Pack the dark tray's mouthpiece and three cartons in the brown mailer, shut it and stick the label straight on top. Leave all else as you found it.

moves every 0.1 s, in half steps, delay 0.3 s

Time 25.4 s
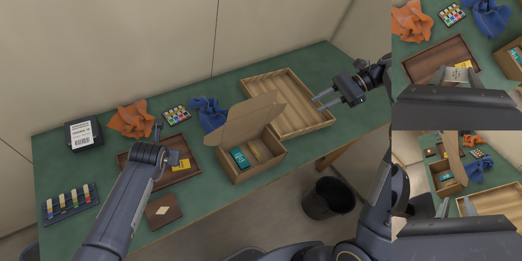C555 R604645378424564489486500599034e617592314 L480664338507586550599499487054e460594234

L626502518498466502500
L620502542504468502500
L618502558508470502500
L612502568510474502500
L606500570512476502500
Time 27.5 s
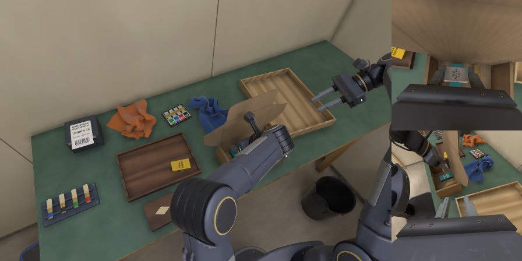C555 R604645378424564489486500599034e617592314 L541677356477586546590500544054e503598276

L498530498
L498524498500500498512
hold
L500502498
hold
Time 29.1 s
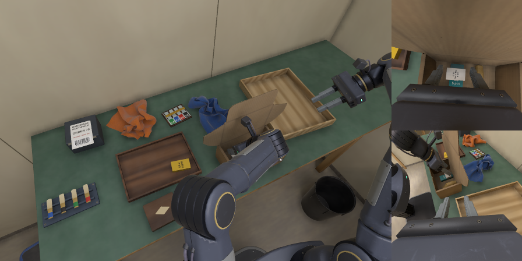C555 R604645378424564489486500599034e617592314 L541679357478586547590499544066e503600278

L400476436514516508490
L388498448516518508500
L380514460518516506500
L378532476518516506500
L382540488518516506500
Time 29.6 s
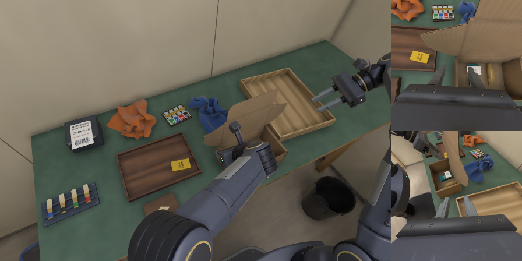C555 R604645378424564489486500599034e617592314 L523666343479579557594500535055e491587258

L402538494514514504500
L430528494510510502497
L460514496
L486504498
L498498500502500502500
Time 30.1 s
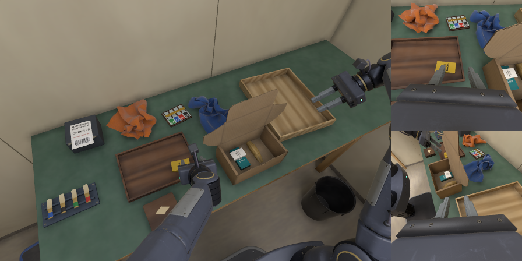C555 R604645378424564489486500599034e617592314 L495675338484569570598500522055e479584242

hold
hold
hold
L486518506500498498500
L472540516498496498526
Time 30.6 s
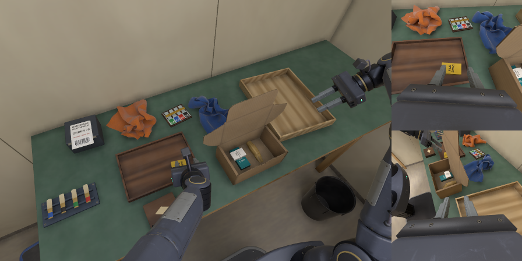C555 R604645378424564489486500599034e617592314 L492676338484568572598500521052e477585241

L468552526
L478548530500498500529
L488540524
L496534516500500500507
L498528508500500500497
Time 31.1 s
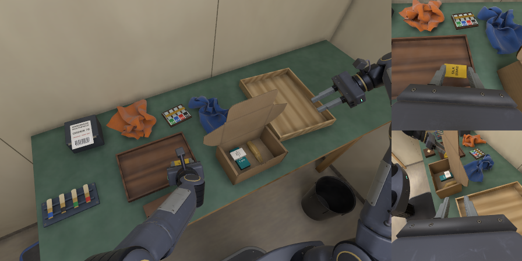C555 R604645378424564489486500599034e617592314 L488683341484569571597500522052e474589247

L498526504500500500497
L500514502
hold
L500498498502500500497
hold
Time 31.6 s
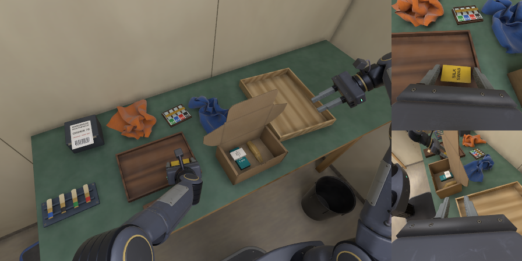C555 R604645378424564489486500599034e617592314 L486692346484569571597500523075e470596255

L498500496500500500497
L500498498500500500497
L500498498500500500497
L500498498500500500497
L498500498500500500497
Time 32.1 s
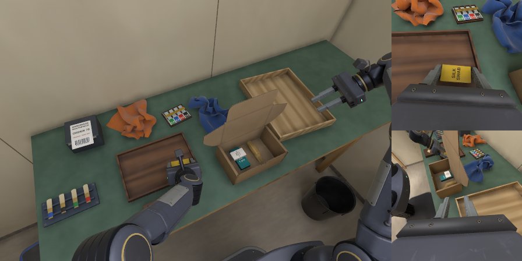C555 R604645378424564489486500599034e617592314 L486693346484569571597500523073e470597256

L500498498500500500497
hold
L500498498500500500497
hold
L498500498500500500497
hold
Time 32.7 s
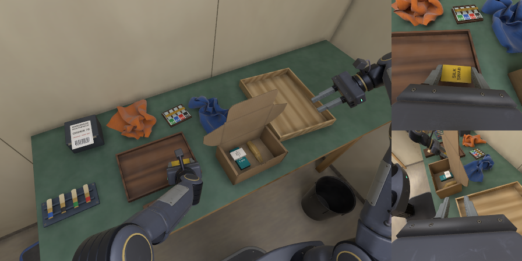C555 R604645378424564489486500599034e617592314 L486693346484569571597500523069e470597256

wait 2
L500498498500500500497
L500488496
L500468494
L504442490
L512422484500498500500e530454450
L532414472498496500500
L562420458494492498500
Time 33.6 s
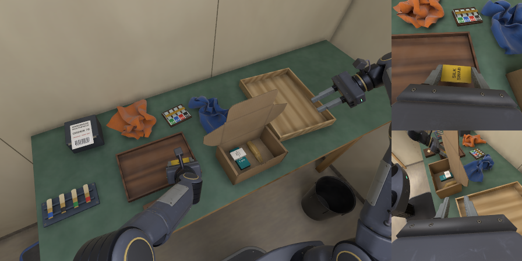C555 R604645378424564489486500599034e617592314 L486689346484569571597500523069e471595254

L592430458492488498500
L612448472490486496500
L624464498490486496500
L628480526490486496500
L622490548490486496500
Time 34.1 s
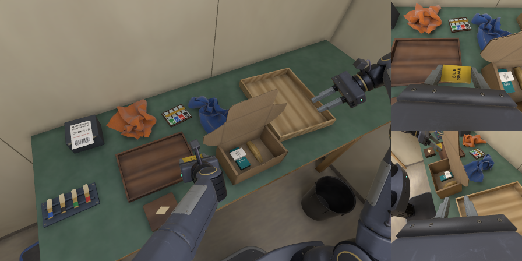C555 R604645378424564489486500599034e617592314 L501669338480571567596500529069e481583242

L620496560490486496500
L604498556492488498500
L586498546494490498500
L556498530496492498500
L524498512
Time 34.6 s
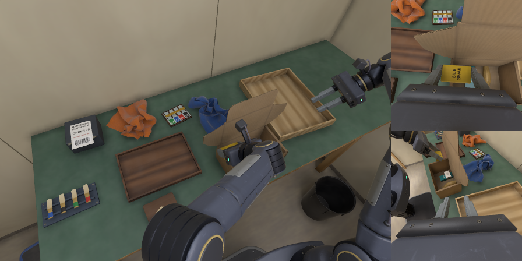C555 R604645378424564489486500599034e617592314 L532666348475578557591500541069e495587260

L504498502
hold
hold
hold
hold
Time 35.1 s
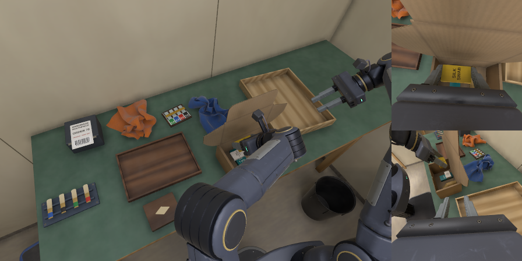C555 R604645378424564489486500599034e617592314 L542666354473580553589501545069e505592271

L496498498
hold
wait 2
L498518500
L496538506
L492560510502502500500
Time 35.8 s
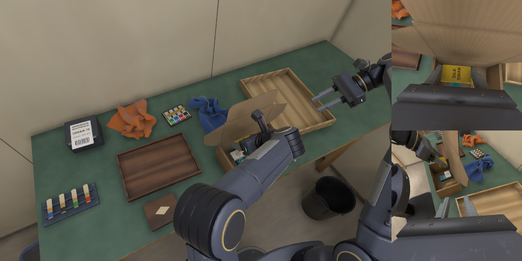C555 R604645378424564489486500599034e617592314 L542666354473580554589500545069e505592270

L492570512
L494568510
L498554504
L500540500
L500528498500500500512
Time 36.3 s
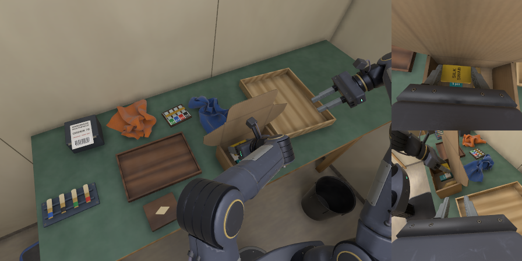C555 R604645378424564489486500599034e617592314 L540678357473579554590500544069e506596275

L500514498
hold
hold
hold
hold
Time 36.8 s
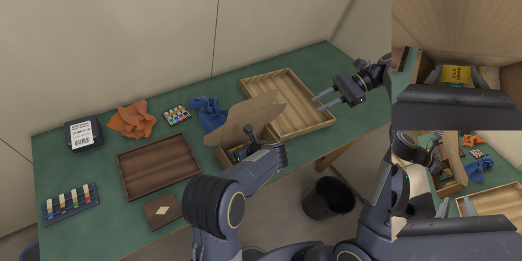C555 R604645378424564489486500599034e617592314 L540687357473579554590500544077e507600278

R492496502500496500500 L498476498
R484496506502492498500 L498452496
R478496508502490498500 L500422486498504498500
R478496508500490498500 L500408474494512500493
R480496508500490500500 L492418464488528500500
R482496508500490500500 L480448460480544500487
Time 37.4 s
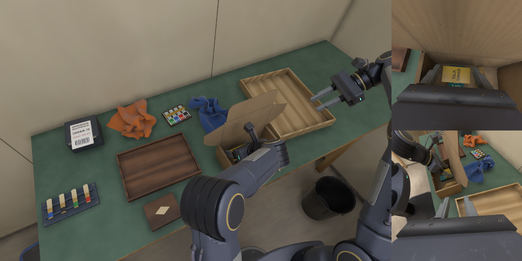C555 R602645379425565487483500599034e616593315 L540682357473579554590500544081e507598277

R480496508500490498500 L472466460476554500500
R478496508500490498500 L470472460476556500485
R480496508502490500500 L468472460476556500500
R482496508502490500500 L466472462478556500492
R482498508502490498500 L462468464480558498500
